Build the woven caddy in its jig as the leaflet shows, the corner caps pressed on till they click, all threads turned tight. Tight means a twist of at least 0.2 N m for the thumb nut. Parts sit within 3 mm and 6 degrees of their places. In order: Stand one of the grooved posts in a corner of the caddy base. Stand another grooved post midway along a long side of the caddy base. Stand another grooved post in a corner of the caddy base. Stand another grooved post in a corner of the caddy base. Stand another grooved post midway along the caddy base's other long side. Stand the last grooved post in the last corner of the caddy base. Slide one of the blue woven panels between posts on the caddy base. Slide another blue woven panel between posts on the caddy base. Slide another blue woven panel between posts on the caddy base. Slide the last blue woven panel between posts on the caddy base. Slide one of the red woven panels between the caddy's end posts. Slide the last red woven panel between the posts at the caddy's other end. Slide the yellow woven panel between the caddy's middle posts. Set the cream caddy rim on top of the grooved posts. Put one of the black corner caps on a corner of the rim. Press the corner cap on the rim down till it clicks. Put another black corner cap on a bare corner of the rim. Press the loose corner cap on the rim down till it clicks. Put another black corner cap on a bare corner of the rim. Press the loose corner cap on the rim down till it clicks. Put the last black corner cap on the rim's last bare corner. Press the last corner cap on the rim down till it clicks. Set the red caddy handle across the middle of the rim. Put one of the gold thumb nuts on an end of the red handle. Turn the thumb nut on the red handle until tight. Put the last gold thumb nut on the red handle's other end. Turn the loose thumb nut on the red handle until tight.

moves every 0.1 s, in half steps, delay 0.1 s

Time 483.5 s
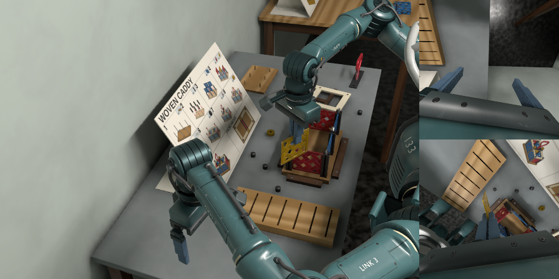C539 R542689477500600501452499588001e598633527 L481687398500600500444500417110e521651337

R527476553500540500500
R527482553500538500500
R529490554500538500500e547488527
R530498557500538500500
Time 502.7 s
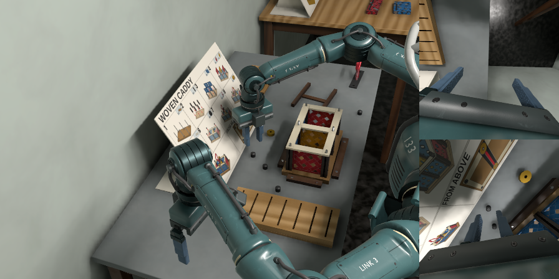C539 R516727517501600500591500542031e589654528 L481687398500600500444500417110e521651337

R497516501
R500510500
hold
hold
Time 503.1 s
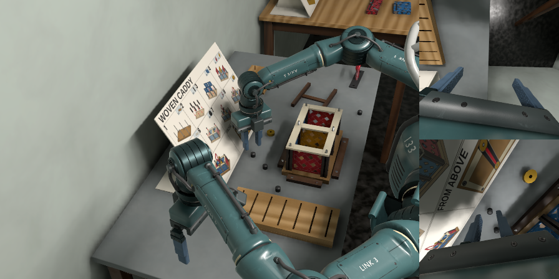C539 R516729517500600500591500542031e588655528 L481687398500600500444500417110e521651337

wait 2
R503514497
R506530496
R506538496
R503534499
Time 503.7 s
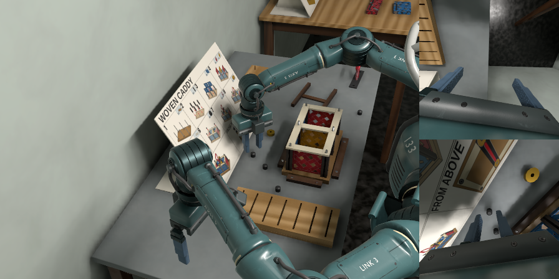C539 R517733516500600500591500542031e588657529 L481687398500600500444500417110e521651337

R500526500
R500516500
R500508500
hold
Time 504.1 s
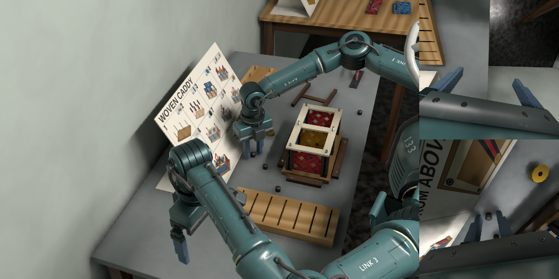C539 R517737516500600500591500542031e588659529 L481687398500600500444500417110e521651337

hold
R498500499500500500468
hold
hold
